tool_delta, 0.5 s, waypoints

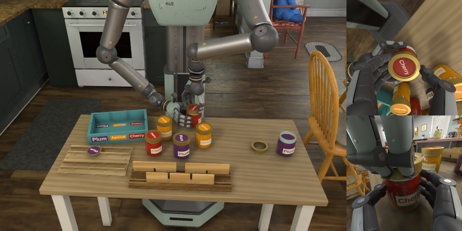R 84 860 1288, 80 8 -59, -60 0 -80, 63, tips 0 -43 145, 23 37 147, 0 38 147, -23 39 147. L 86 800 1290, -2 100 4, 57 4 -82, 64, tips 0 41 144, 23 -33 146, 0 -41 147, -23 -35 146. Base. Camera 1703, -1 55 84, 100 2 0

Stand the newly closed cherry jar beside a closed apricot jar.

R500500500500500500485t500537489i500479496m500478496r500477496 L501500501500502544485t500463488i500518496m500525496r500520496 B500500500
